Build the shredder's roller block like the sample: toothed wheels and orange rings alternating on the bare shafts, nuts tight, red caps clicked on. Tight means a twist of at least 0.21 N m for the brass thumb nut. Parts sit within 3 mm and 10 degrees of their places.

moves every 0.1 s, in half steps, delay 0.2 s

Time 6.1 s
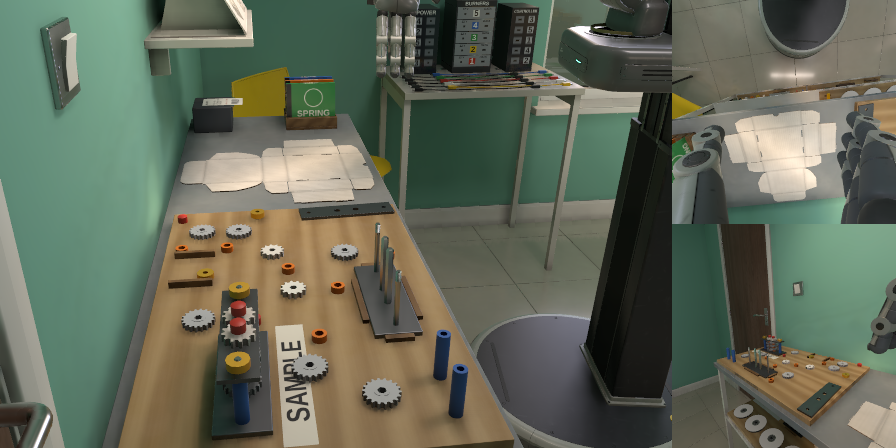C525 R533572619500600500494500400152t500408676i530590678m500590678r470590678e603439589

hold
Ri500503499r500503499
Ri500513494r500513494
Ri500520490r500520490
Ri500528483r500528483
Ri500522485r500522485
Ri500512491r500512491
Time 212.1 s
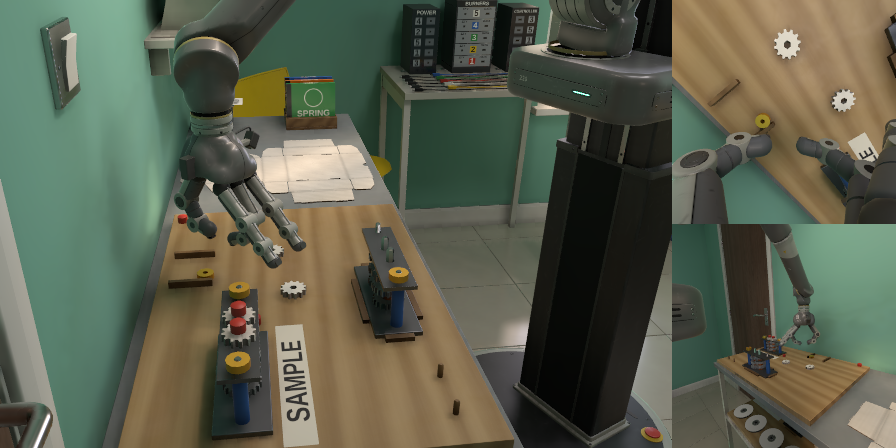C525 R454614474500600500587500452028t500474658i530625657m500525660r470625657e526485504

R478536510498470501500
R491520505499484503500
hold
hold
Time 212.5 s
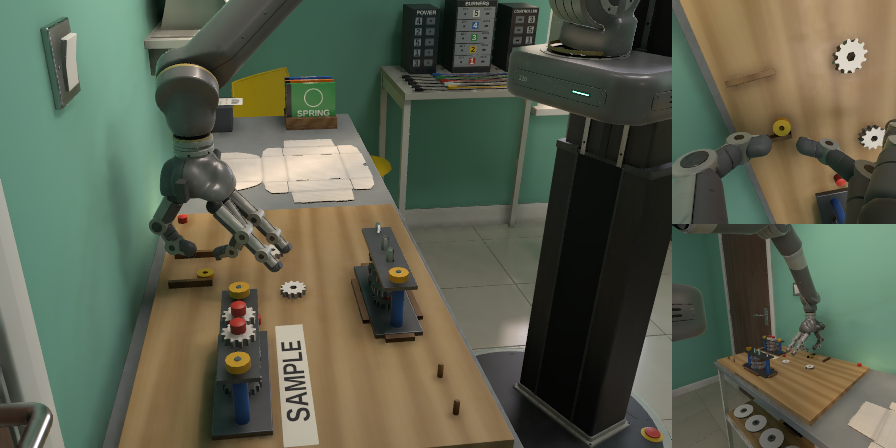C525 R447624477501600500599499485028t500474658i530625657m500525660r470625657e520496508

hold
R498514501
R499526503e496518493
R501532502e497520490
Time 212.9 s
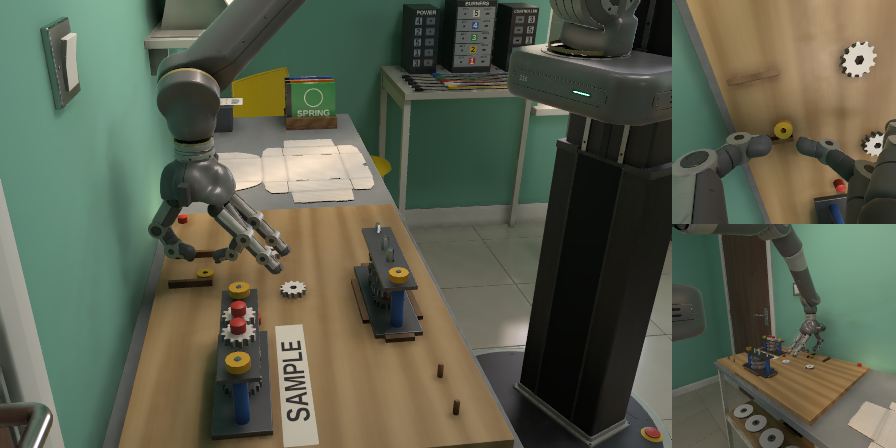C525 R447624477500600500599500487028t500474658i530625657m500525660r470625657e520497509

R502526499
R500514500
hold
hold
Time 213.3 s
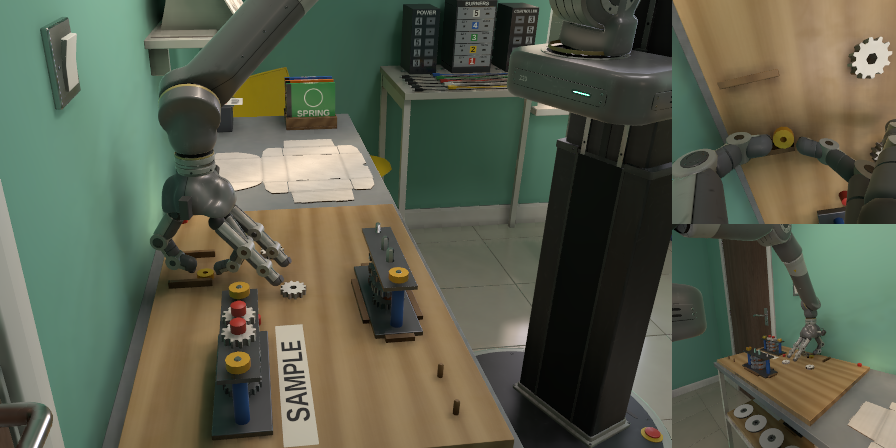C525 R447630477500600500599500487028t500474658i530625657m500525660r470625657e519501507

hold
Rt500505500m500495500
hold
Rm500495500
Rt500503500m500495500
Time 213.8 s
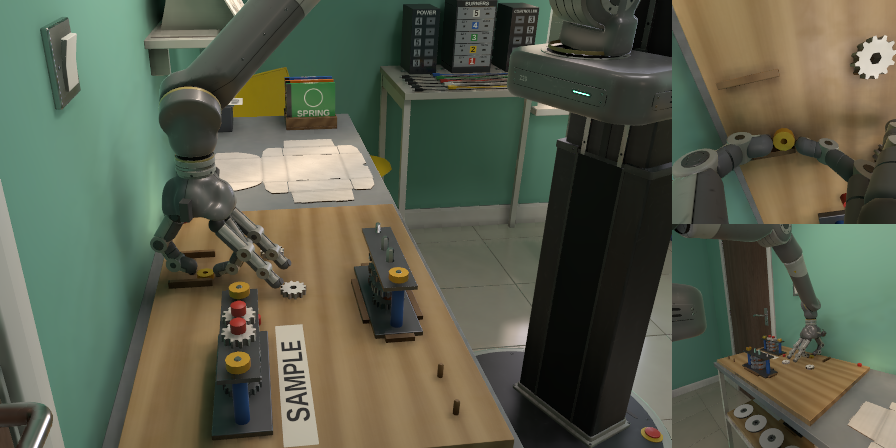C525 R447631477500600500599501487024t500475658i530625657m500523660r470625657e519501507

Rt500499500i500499501m500497499
Rt500502498i500495504m500493496r500496503
Rt500505496i500493506m500489494r500493506
Rt500506496i500493506r500493506
Rt500508496i500492506m500489495r500492506
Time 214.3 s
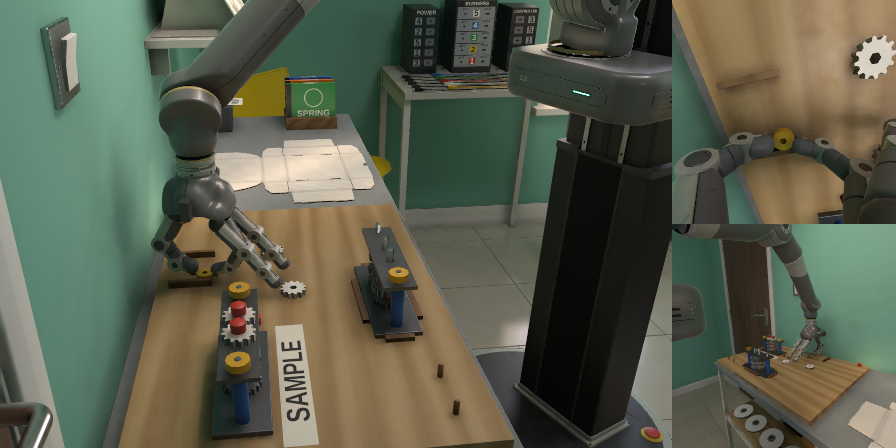C525 R447631477499600500599501487020t500476658i530622659m500520660r470622659e519501507

R500496500i500492506r500492506
R500484500i500492506r500492506
R502468499500502500500i500492505r500492505
R516450500500514500500i500492505r500492505
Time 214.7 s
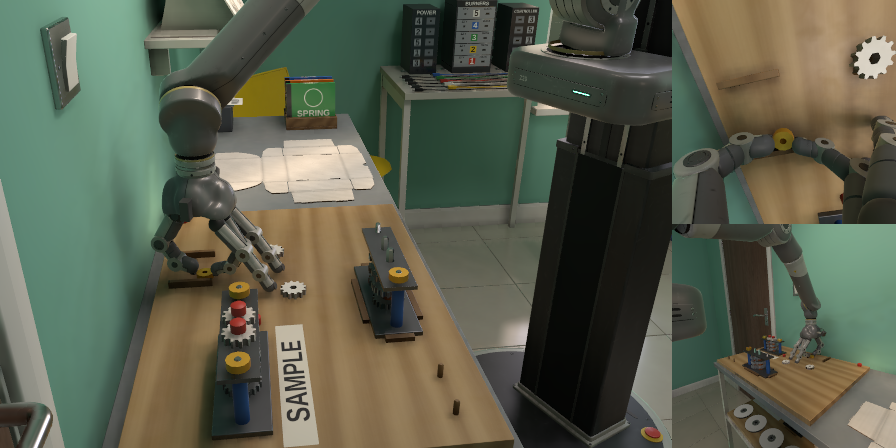C525 R447630477500600500599500487020t500477658i530613666m500520660r470613666e519501507

R539434501500532500500i500493504m500488495r500493504
R559432504499548498500i500493504r500493504
R572444506499558498500
R576460506501562497500
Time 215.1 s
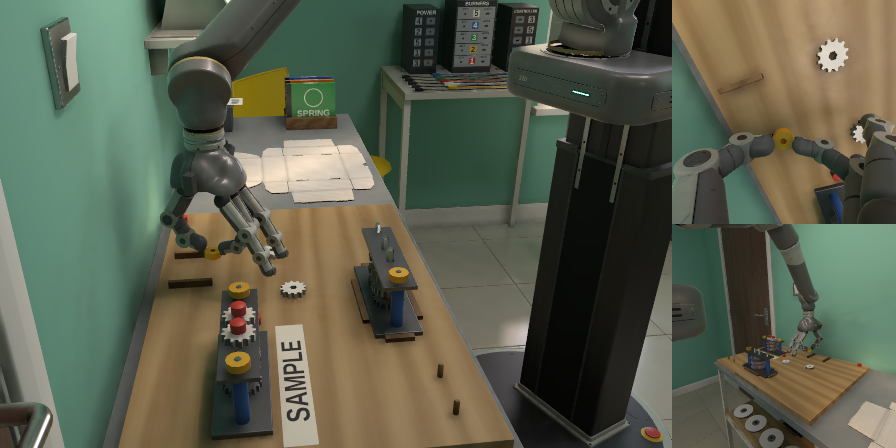C525 R453619477499600500595501470020t500477658i530604672m500520660r470604672e523490507

R578470505502564499500i500497501r500497501
R579476502502564499500
R578480505501562497500i500497501r500497501
R576482506501562497500i500496501r500496501e550456475
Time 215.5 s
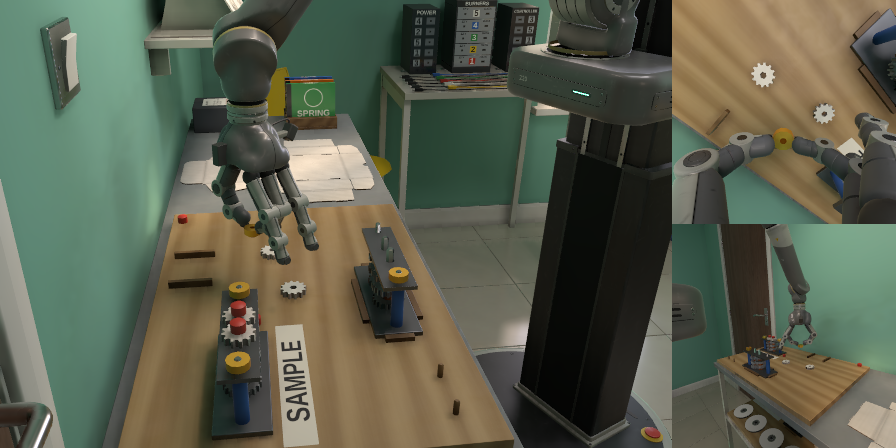C525 R470610479499600500571501429020t500477658i530598675m500520660r470599675e534472505

R576486506501564497500e551460472
R579488502501564497500
R577490503500562500500
R576492506500562500500
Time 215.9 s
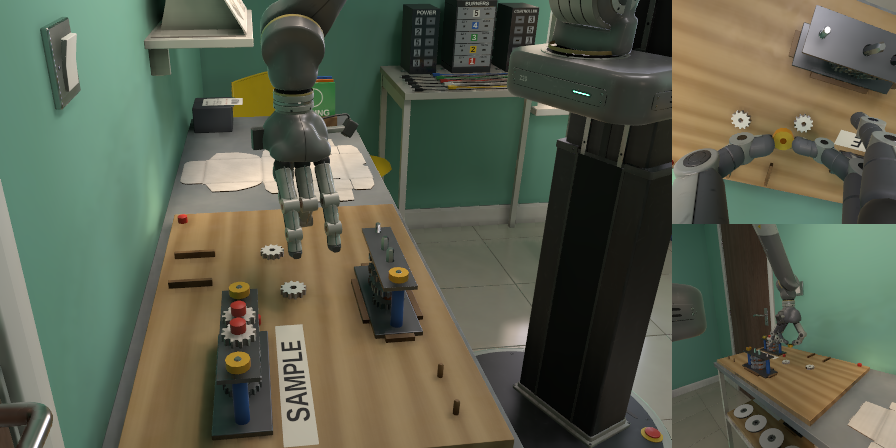C525 R487606480500600500529500404020t500477658i530594676m500520660r470594676e545462499

R578492505501562497500
R575494504501562497500
R574498505502560499500
R564502504502552499500
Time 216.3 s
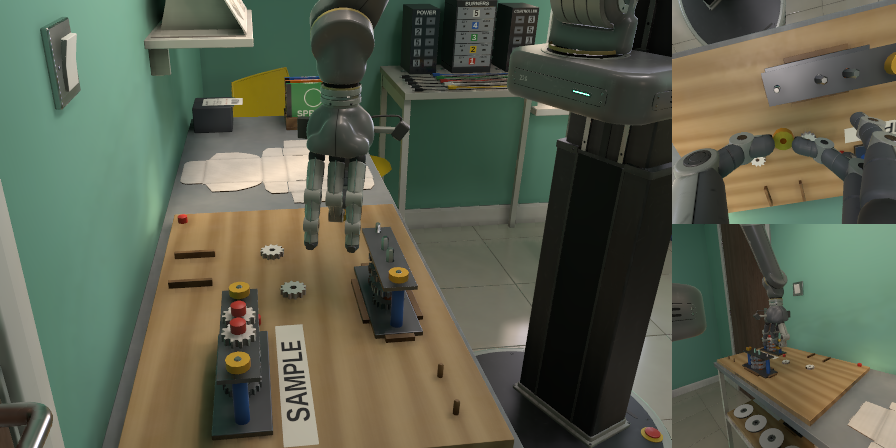C525 R504605480500600500481500402020t500477658i530594676m500520660r470594676e556454495

R547504502502538499500
R528502501499522498500
R510500501499508498500
R503500501
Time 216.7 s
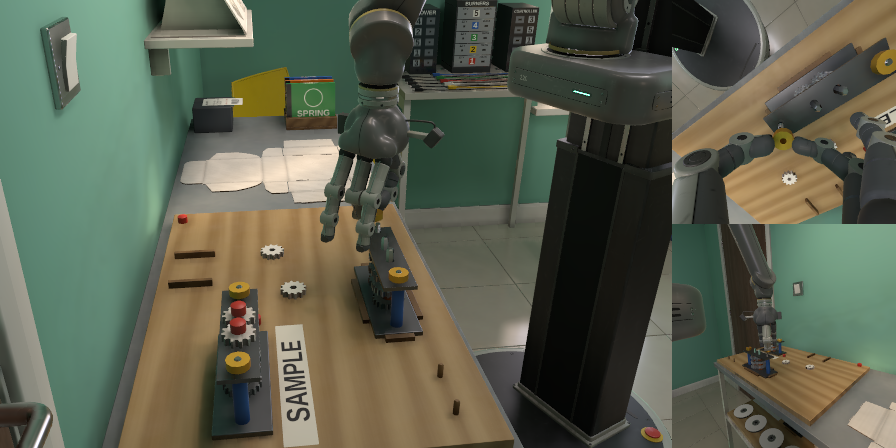C525 R516605481500600501448500415020t500477658i530594676m500520660r470594676e565451492

hold
R500500500500500500500
hold
hold
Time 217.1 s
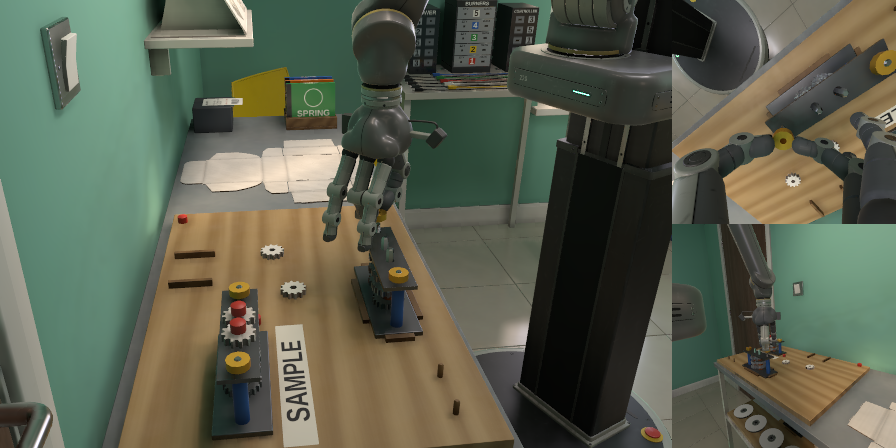C525 R517605481500600500446500416020t500477658i530594676m500520660r470594676e565450492

R500506500
R500512500
R498514501
R498514501
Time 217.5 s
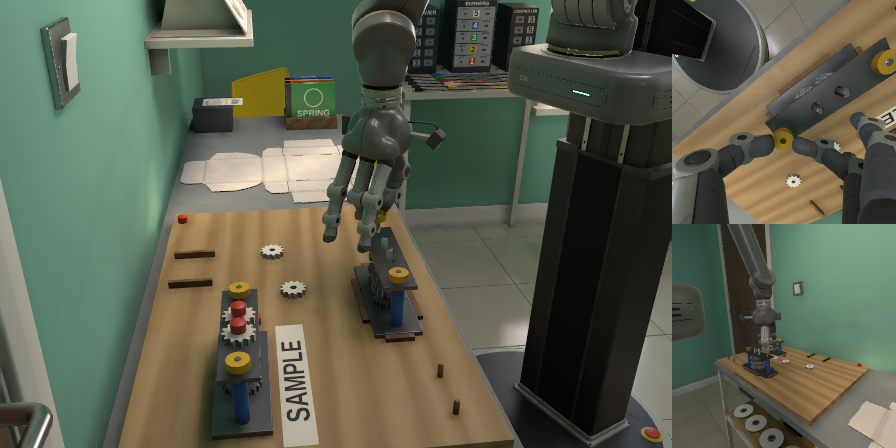C525 R517606481500600500446500416020t500477658i530594676m500520660r470594676e565451492

R501514502
R501512502
R501508502
R501504502500508500500e504504491
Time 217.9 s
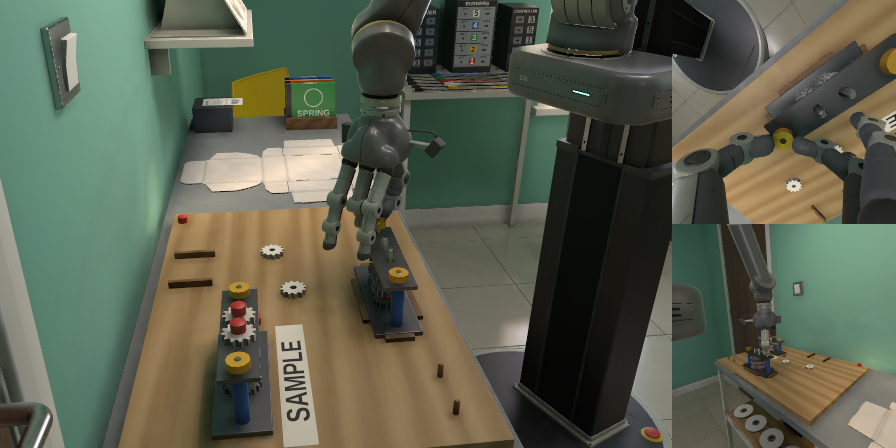C525 R517609481500600500446500416020t500477658i530594676m500520660r470594676e562452491

R501504502500544500500e512506477
R501504502500580500500
R501504502500598500500
R501504502500600500500
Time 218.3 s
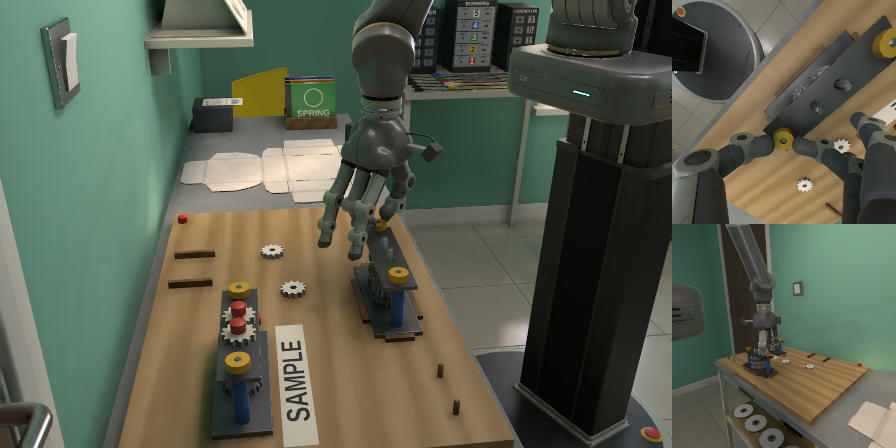C525 R517610481500600500429500430020t500477658i530594676m500520660r470594676e563453489

R501504502502600499500
R500504500502600499500
R500502500500602500500e528522452
R502502499500602500500
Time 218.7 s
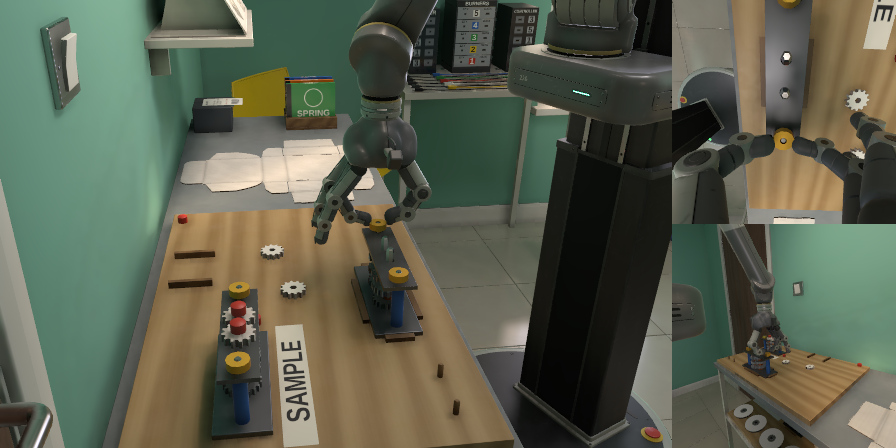C525 R517610481500600500400500498020t500477658i530594676m500520660r470594676e568456481

R502504499500600500500
R502502499500600500500
R500502500500602500500
R500502500500600500500
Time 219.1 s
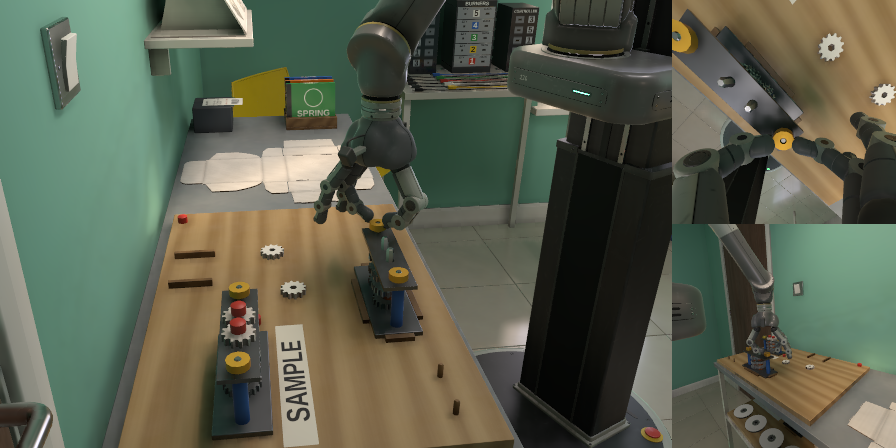C525 R517610482500600500427500569020t500477658i530594676m500520660r470594676e574460472

R500502500500600500500
R499502498500602500500e534542454
R499502498502600499500
R499502498502600499500
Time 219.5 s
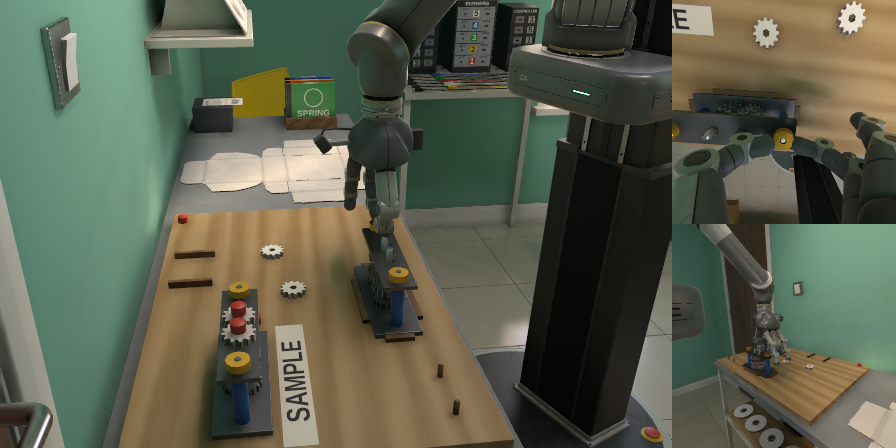C525 R517610482500600499496501600020t500477658i530594676m500520660r470594676e580466463

R499502498500600500500
R499502498500594500500
R499502498500558500500
hold
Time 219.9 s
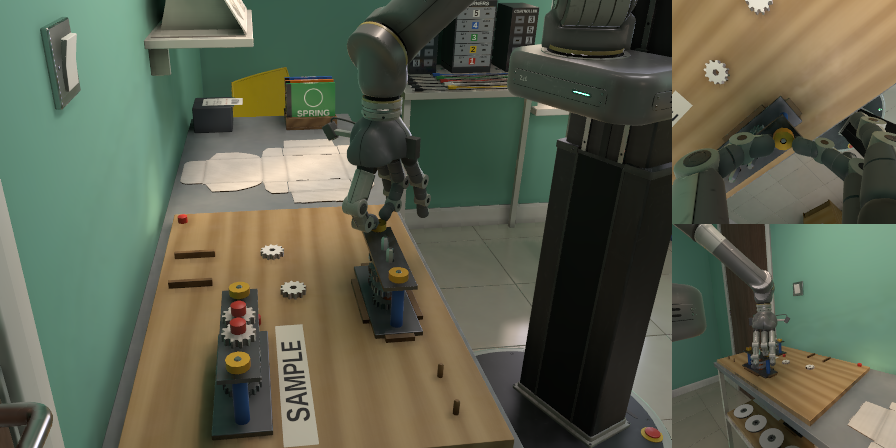C525 R517610482500600500566500575020t500477658i530594676m500520660r470594676e586476454

hold
R497502499500500500500
hold
hold
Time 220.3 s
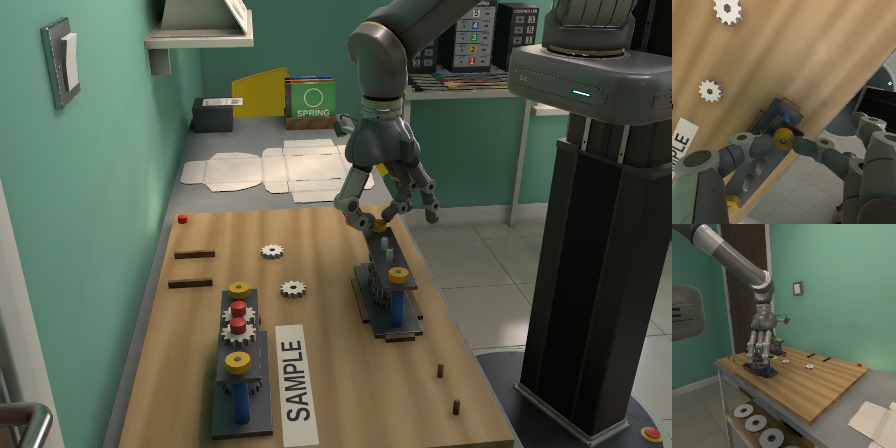C525 R517610482500600500577500563020t500477658i530594676m500520660r470594676e588479452

R499500498t500505498m500491496
R499498498t500502499m500497499
Rt500499500m500501500
R498498501500492500500t500498500m500502500
R500498500500458500500t500497500m500502500
R500500500498422501500t500499500i500506498m500502500r500506498
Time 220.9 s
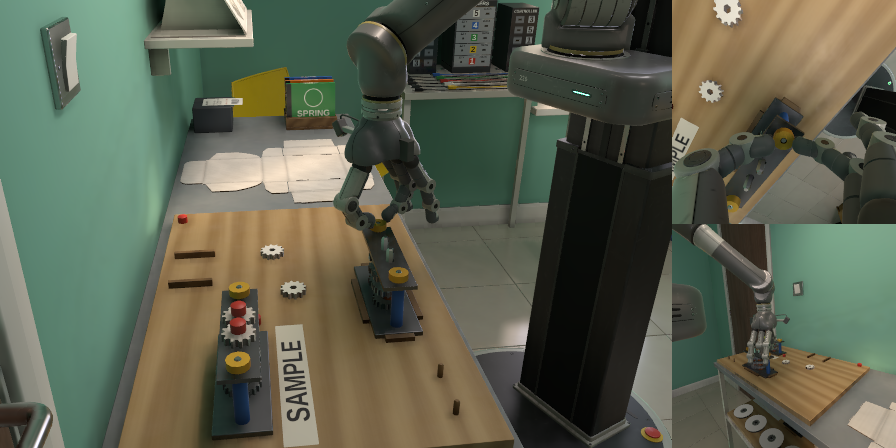C525 R517609481500600500577500564020t500477658i530594676m500521661r470594676e588479452

R500500500498406501500i500518491r500518491
R498500501500402500500i500520489r500520489
R500498500500402500500i500518488m500500499r500518488e476468531
R500498500500404500500i500514489r500514490
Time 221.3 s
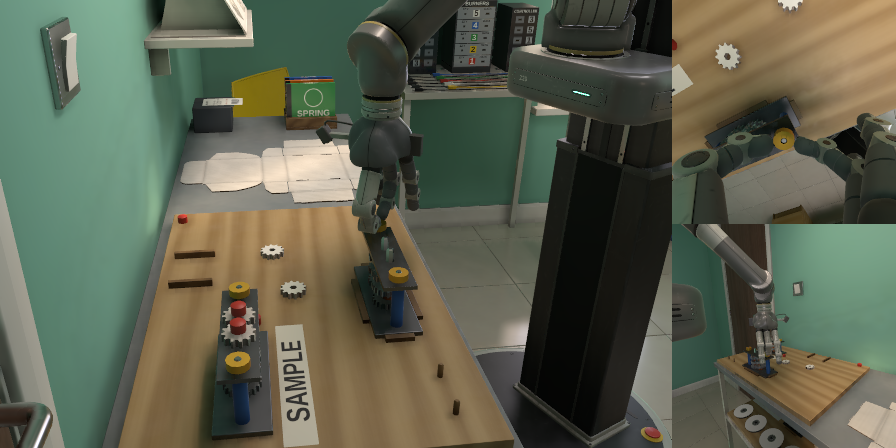C525 R517610481500600500529500596024t500475658i530605671m500523661r470605671e584472457

R501500502500404500500i500510492r500510492
R500500500500404500500r500506495
R500500500500402500500i500503497r500503497
R500498500500402500500
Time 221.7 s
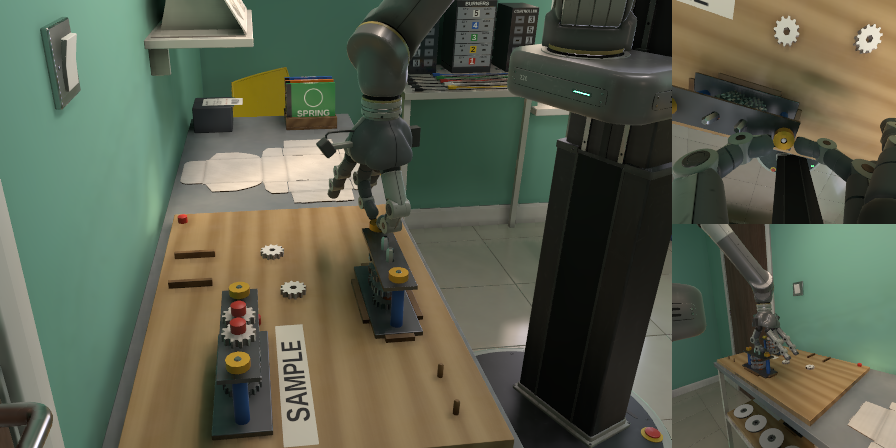C525 R517610482500600500456500590024t500475658i530622659m500522660r470622659e579465465

R500498500500404500500i500501499
R500500500500404500500
R501500502500404500500
R500500500499406498500e478486535
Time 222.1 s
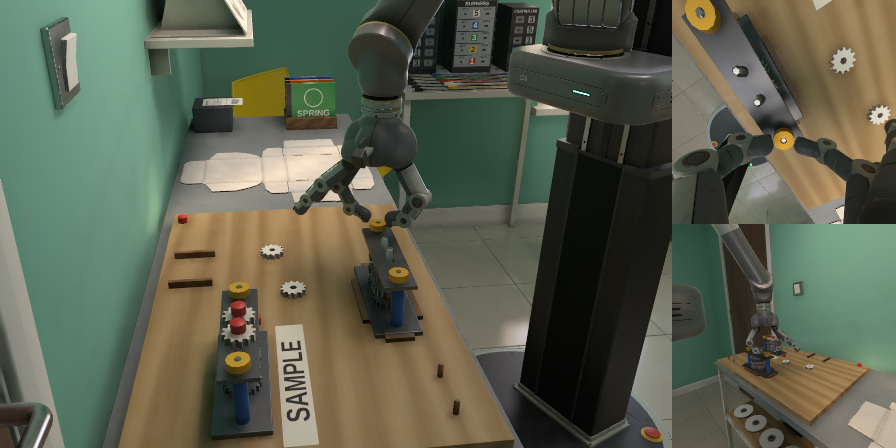C525 R517609481500600500406500534024t500475658i530624657m500522660r470624657e573459474

R500500500499404498500
R500500500500404500500
R501498502500404500500
R501498502500412500500
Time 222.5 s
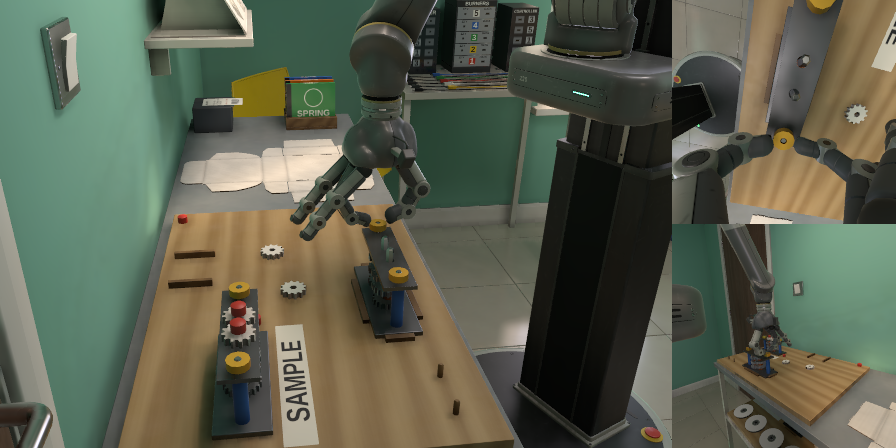C525 R517610481500600500408500461024t500475658i530625657m500522660r470624657e567455483

R500500500500446500500
hold
hold
hold
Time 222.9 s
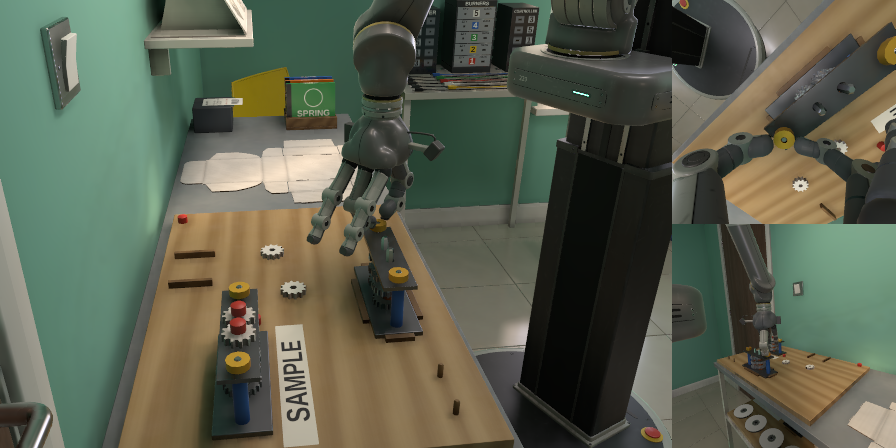C525 R517609481500600500440500420024t500475658i530624657m500522660r470624657e563453490

R500500500500504500500t500504500m500496500
R500500500500508500500t500505500m500495500
R500500500500512500500
R500500500500520500500t500499500m500499500
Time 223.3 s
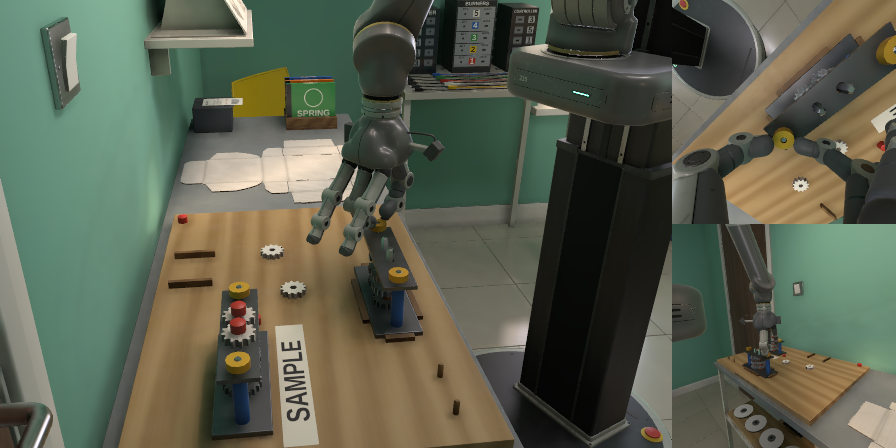C525 R517609481500600500438500421021t500477658i530624657m500521660r470624657e563453490

R500502500500554500500t500503498i500497503m500493497r500497503
R500502500500588500500t500507496i500494505m500487493r500494505e521510463
R500500500500604500500t500510494i500493506m500483490r500493506
R500500500500606500500i500492506r500492506
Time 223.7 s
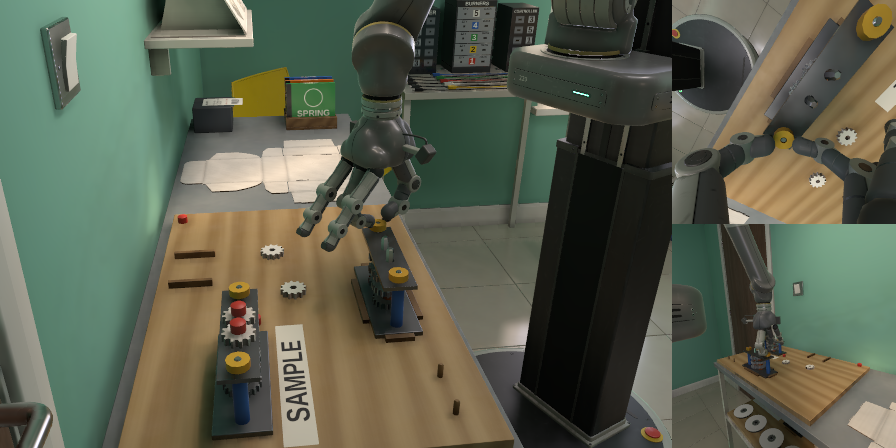C525 R517609481500600500417500444019t500477658i530623658m500520660r470623658e565454487

R500500500500606500500t500511494i500492506m500482490r500492506
R500500500500606500500i500492506r500492506e531522453
R500500500500606500500i500492505r500492505
R500500500501606502500i500492505r500492505
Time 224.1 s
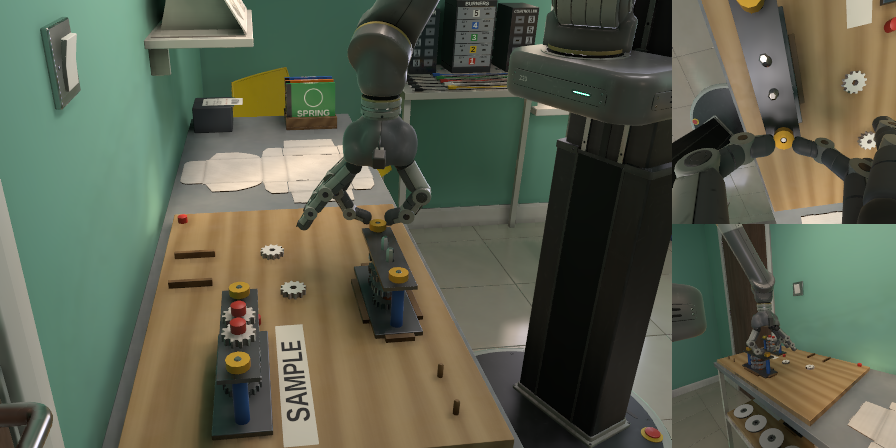C525 R517609482501600500403501523019t500477658i530614665m500520660r470614666e570457478

R500500500503606501500i500492505r500492505
R500500500502606499500i500492505r500492505
R500500500500604500500i500492504r500492504
R500500500500606500500
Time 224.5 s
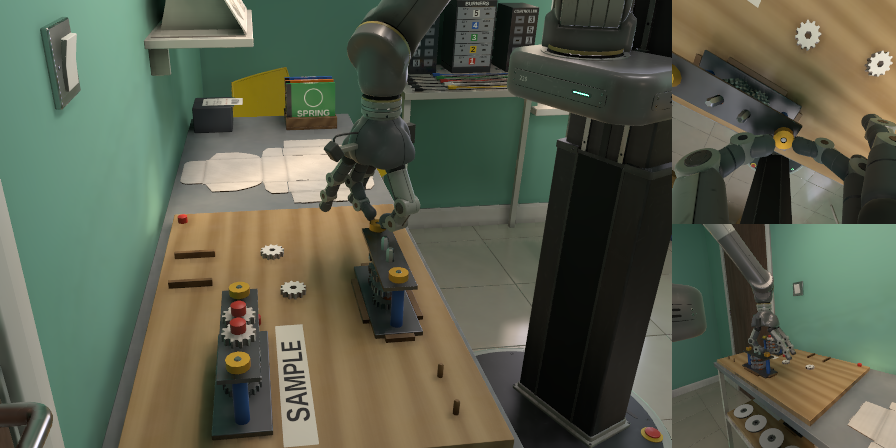C525 R517609482500600500451500587019t500477658i530604672m500520661r470604672e577463468

R500500500500606500500i500495502m500481490r500496502e534542454
R500500500500606500500i500496502r500496502
R500500500502606499500
R500500500502598499500
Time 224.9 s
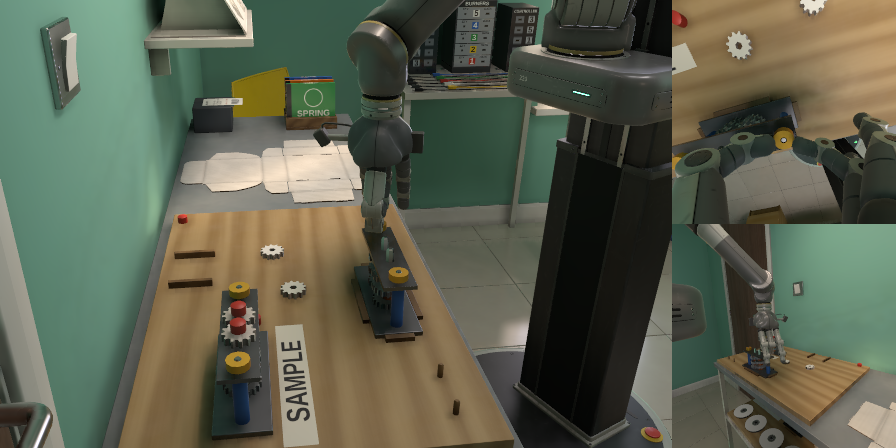C525 R517609482500600499530501595019t500477658i530597675m500520661r470597675e583471459

R500500500501560502500
hold
R498500501500502500500
hold
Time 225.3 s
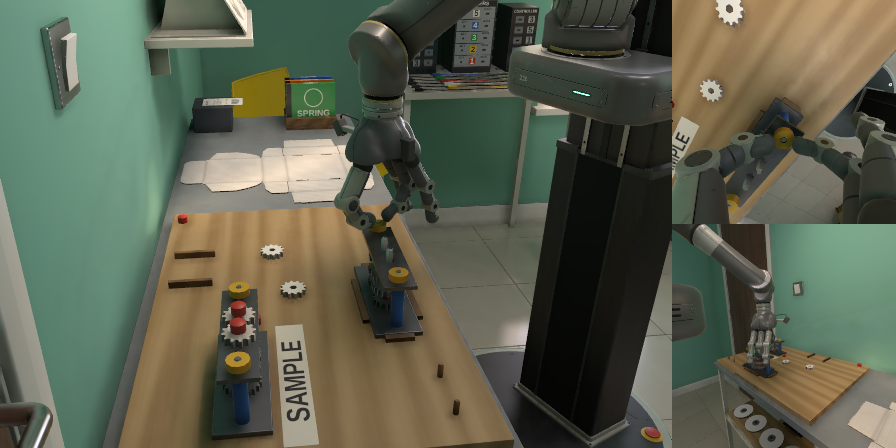C525 R517609481499600500578501563019t500477658i530594676m500520661r470595677e589479452

hold
Rt500508496m500486493
R500498500t500503499m500495498
R500500500t500499500m500501500
R498502501500492500500t500498500m500502500
R498502501500458500500t500497500m500503500
R500502500500422500500i500504498r500504498
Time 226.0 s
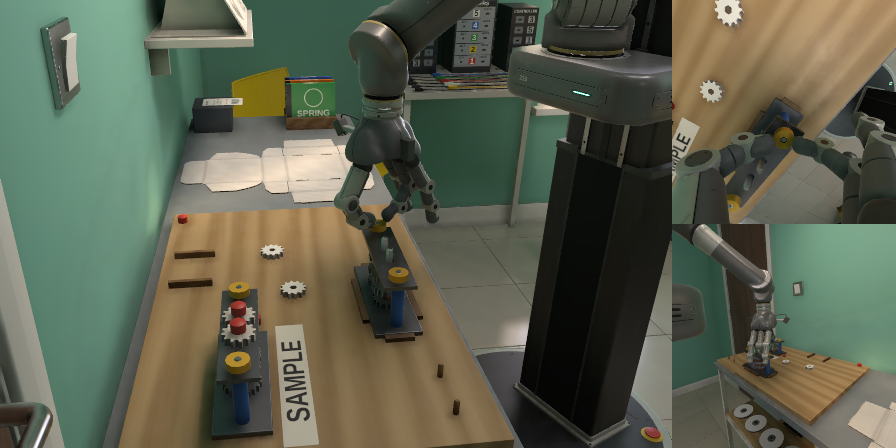C525 R517609481500600500578500563019t500477658i530594676m500520661r470595677e589479452

R500500500500406500500i500516491r500516491
R500498500500402500500i500520489r500519489
R500498500500402500500i500520488m500500499r500519488
R500500500500404500500t500501500i500515489r500515490
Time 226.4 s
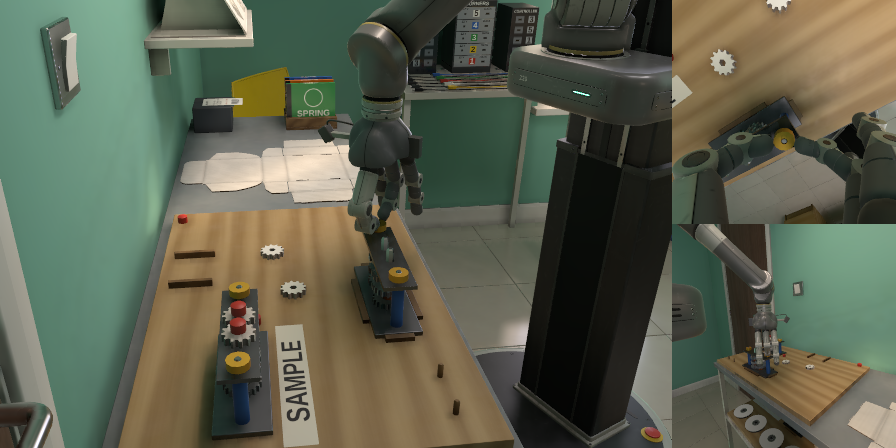C525 R517610481500600500538500593024t500475658i530599674m500523661r470599674e585473457

R500500500500404500500i500510492r500511491e475472532
R500500500500404500500r500507494
R501500502500404500500i500503497
R501498502500404500500i500501499
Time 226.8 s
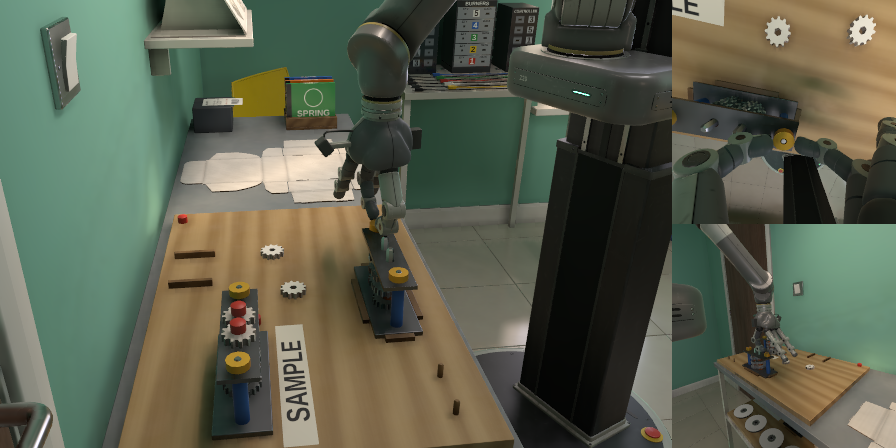C525 R517610481500600500464500593024t500475658i530621660m500523660r470620661e579465465

R500498500500404500500i500501499r500501499
R500500500500404500500i500504497
R500500500500404500500
R500500500500404500500i500502498
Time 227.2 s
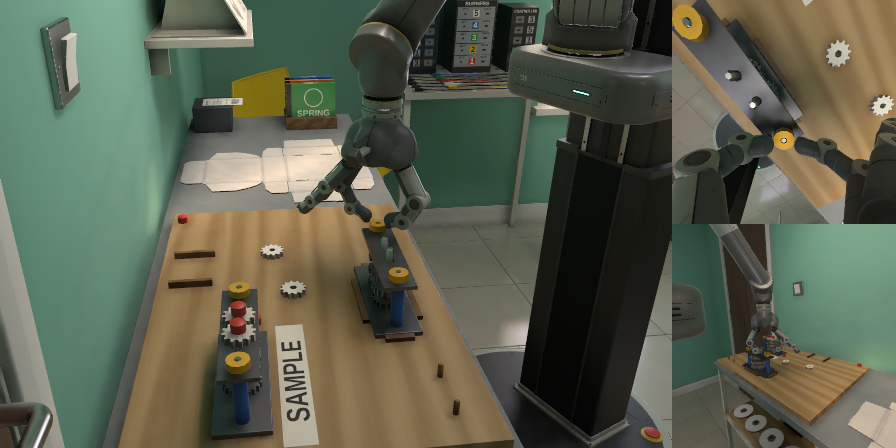C525 R517610481500600500410500544024t500476658i530622659m500523660r470624657e573459474

R501500502502404499500e479488532
R500498500502404499500
R500500500499404498500
R498500501499412498500
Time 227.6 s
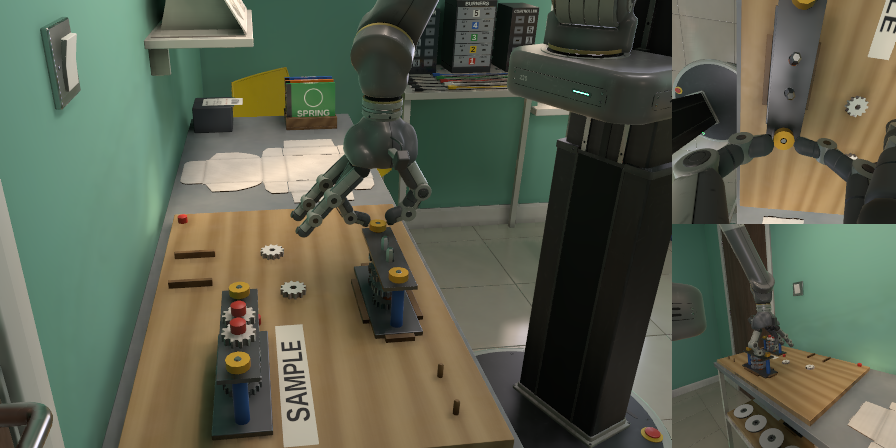C525 R517610482500600500404500471024t500476658i530625656m500523660r470624657e567455482

R499500503500446500500
hold
hold
hold
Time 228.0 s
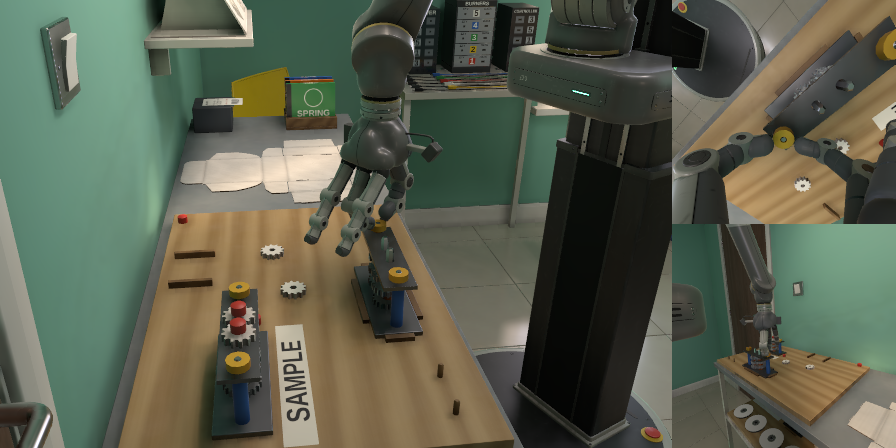C525 R517610482500600500439500421024t500476658i530625656m500523660r470624657e563453489

R500500500500504500500t500504500m500496500
R500500500500508500500t500505500m500495500
R500500500500512500500m500495500
R500500500500520500500t500500499m500495500e509504488
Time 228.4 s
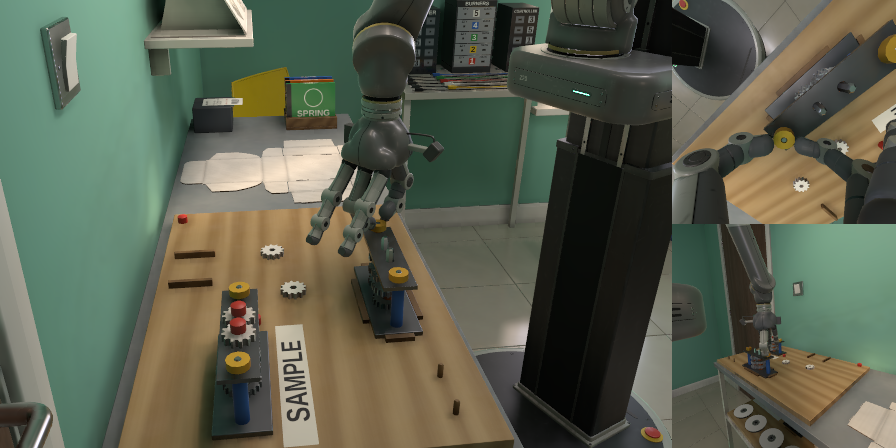C525 R517610482500600500438500421022t500476658i530625656m500522660r470624657e563453489

R500500500500554500500t500502498i500497502m500494497r500498502
R500500500500588500500t500506495i500493506m500488493r500494505
R500500500500604500500t500510494i500493506m500483490r500493506
R500500500500606500500i500492506r500492506
